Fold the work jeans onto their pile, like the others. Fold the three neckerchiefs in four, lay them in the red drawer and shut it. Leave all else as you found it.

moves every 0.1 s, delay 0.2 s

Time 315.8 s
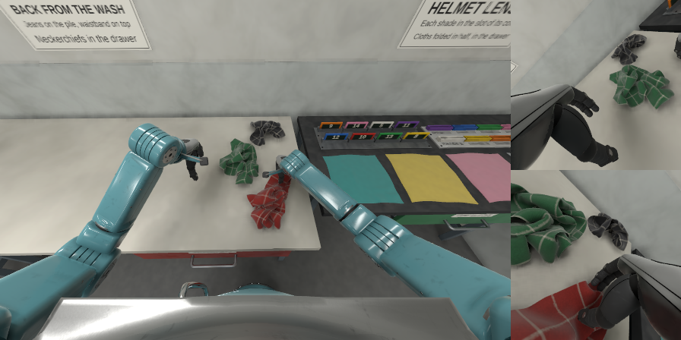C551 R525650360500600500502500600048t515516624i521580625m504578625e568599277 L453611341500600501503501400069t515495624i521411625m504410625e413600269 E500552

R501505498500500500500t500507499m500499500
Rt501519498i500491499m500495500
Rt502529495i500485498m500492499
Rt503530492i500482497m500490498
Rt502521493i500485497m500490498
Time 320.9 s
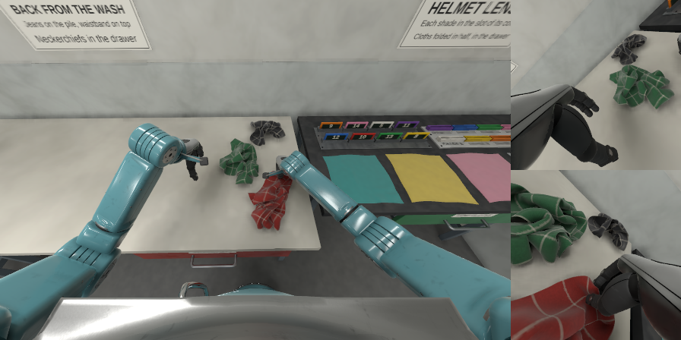C551 R525651360499600500502500600000t516543622i520556624m505553623e568599276 L453611341500600501503501400069t515495624i521411625m504410625e413600269 E500552

hold
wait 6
R500498499
R500495498
R500489498m500496498
R500484497
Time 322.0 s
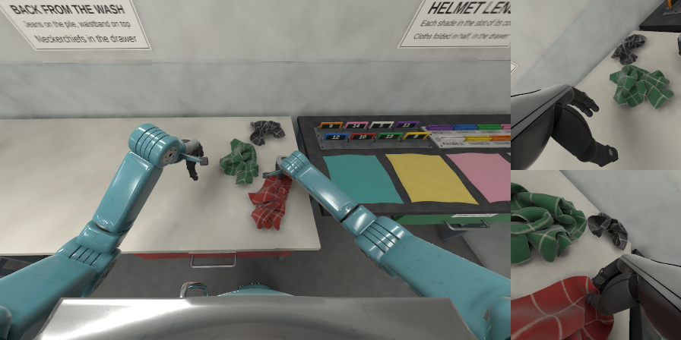C551 R525650360500600500502500600000t517543622i523556624m505553623e568599276 L453611341500600500503500400069t515495624i521411625m504410625e413600269 E500552

R500481497
R500482497
R500482496
R500482495
R499482494
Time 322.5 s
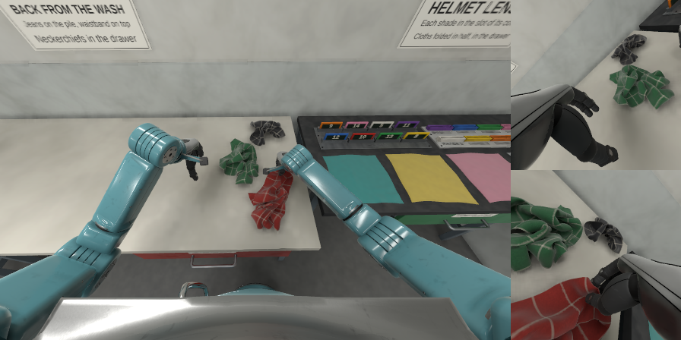C551 R525643358500600499502501600000t517544622i524556625m505553623e570599276 L453611341500600500503500400069t515495624i521411625m504410625e413600269 E500552

R499482494
R499483494
R500486494
R500489495
R500492496
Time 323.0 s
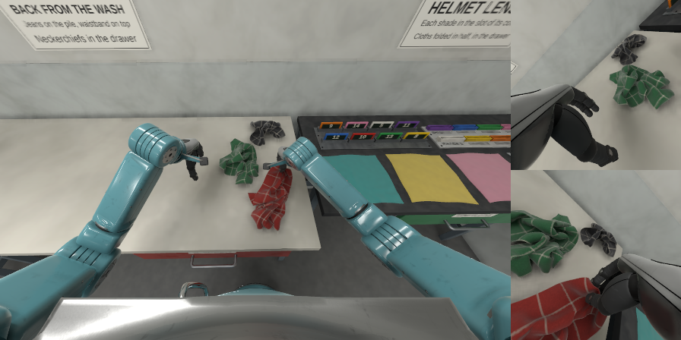C551 R525633355500600500502500600000t517544622i524556625m505553623e572598276 L453611341500600500503500400069t515495624i521411625m504410625e413600269 E500552

R500495498
R499498499
hold
hold
hold
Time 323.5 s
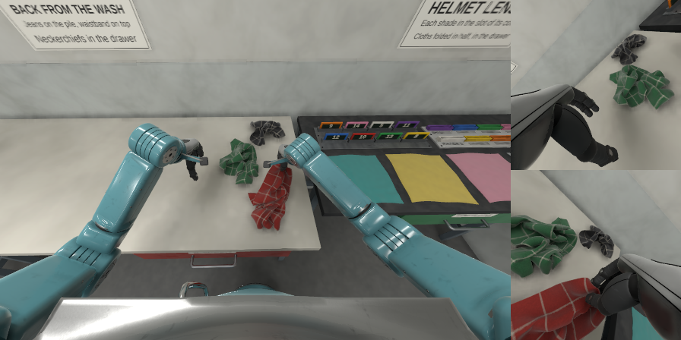C551 R525629353500600499502501600000t517544622i524556625m505553623e572598276 L453611341500600500503500400069t515495624i521411625m504410625e413600269 E500552

R499490495501500500500
R498479491503499500500
R497469487505499500500
R496463484506499500500e507497501
R496460483506499500500
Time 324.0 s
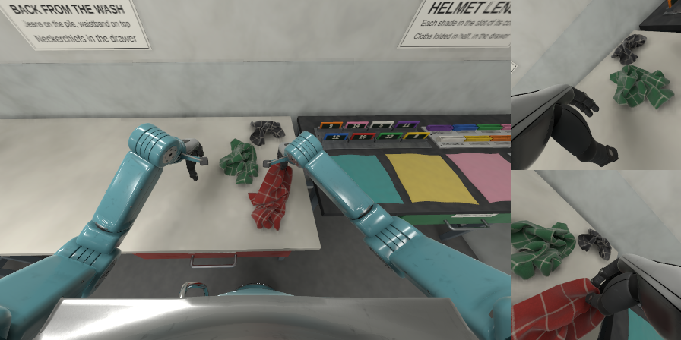C551 R524622350500600503501497600000t517544622i524556625m505553623e573598275 L453611341500600500503500400069t515495624i521411625m504410625e413600269 E500552

R496459485506498500500
R496458487506498500500
R496458489506499500500
R496459491505499500500
R497458494506498500500
